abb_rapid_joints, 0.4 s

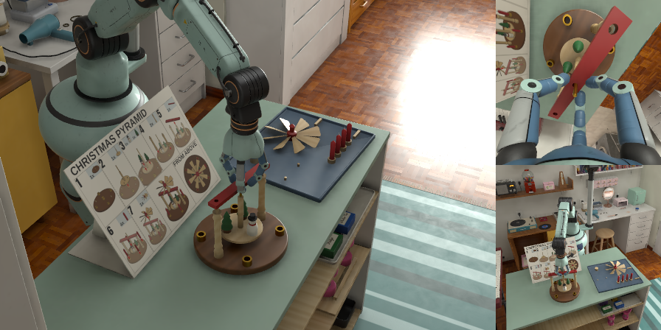R joints 24 41 72 2 64 -14, 543 -245 189, -4 0 -100, 98 -19 -4, 26, tips 0 -24 147, 15 12 144, -15 12 145. Torso joints 300. Base. Camera 1097 -1313 1114, -36 72 -59, 89 45 0
MoveAbsJ [23.8,40.5,71.9,1.6,63.8,-13.6], vmax, fine, tool0;
g_MoveTo 25.9;
Set_thumb [0.0,-23.7,146.7];
Set_index [15.2,12.4,144.4];
Set_middle [-14.9,12.4,144.6];
Set_torso [299.5];
Set_base [0.0,0.0,0.0];

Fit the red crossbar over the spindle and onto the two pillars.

MoveAbsJ [23.7,41.5,72.4,1.6,62.3,-14.0], vmax, fine, tool0;
g_MoveTo 10.8;
Set_thumb [0.0,-18.4,144.8];
Set_index [14.9,9.1,143.8];
Set_middle [-15.0,9.0,144.0];
Set_base [0.0,-0.2,0.0];
